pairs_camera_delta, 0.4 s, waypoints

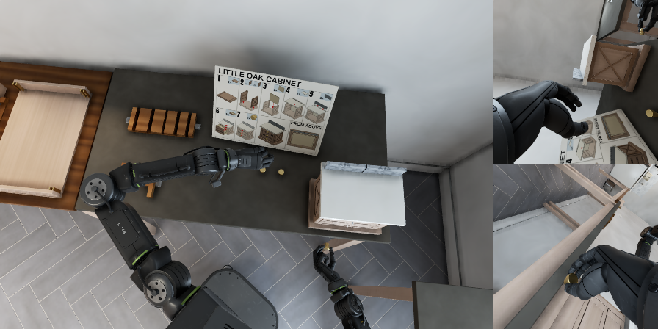R 282 301 1171, 27 -83 49, -96 -19 22, 14, tips 13 25 104, 20 52 105, 5 52 105, -9 36 47, -18 35 43. L 50 -23 1033, 46 -26 85, -89 -17 43, 28, tips 13 -19 104, 20 -59 105, 5 -60 106, -8 -34 55, -18 -33 50. Base. Camera 2087, 1 -33 -94

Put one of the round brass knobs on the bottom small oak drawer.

R: position x=+59 y=-43 z=-32 rotation rx=+7.5 ry=+7.2 rz=-13.9 grip=-14 thumb thumb_x=+0 thumb_y=+13 thumb_z=-4 index index_x=-1 index_y=-4 index_z=-2 middle middle_x=+0 middle_y=-9 middle_z=-4 ring ring_x=+0 ring_y=+0 ring_z=+0 little little_x=+1 little_y=-1 little_z=+0 | L: position x=+0 y=+0 z=+0 thumb thumb_x=+0 thumb_y=+1 thumb_z=+0 middle middle_x=+0 middle_y=-1 middle_z=+0 ring ring_x=+0 ring_y=-1 ring_z=+0 little little_x=+1 little_y=+0 little_z=-1 | base forward=+0 left=+0 turn_left=+0.0
